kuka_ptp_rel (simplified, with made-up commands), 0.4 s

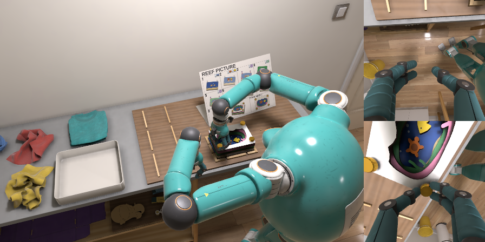R joints 93 26 -70 101 86 -94 -86, 370 46 103, -3 -1 -100, -100 1 3, 16, tips 0 -15 145, 12 18 146, -12 18 146. L joints 94 103 -75 139 -75 82 -69, 301 305 184, 0 -1 -100, -59 -81 0, 28, tips 0 23 146, 12 -23 147, -12 -22 147. Torso joints 469. Base. Camera -181 785 1174, 52 -48 -71, -70 -71 -4

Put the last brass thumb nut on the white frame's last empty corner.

R: PTP_REL {A1 -2.05, A2 0.35, A3 2.05, A4 1.02, A5 -1.35, A6 -1.19, A7 48.97}
R: GRIP(1.2)
L: GRIP(28.2)
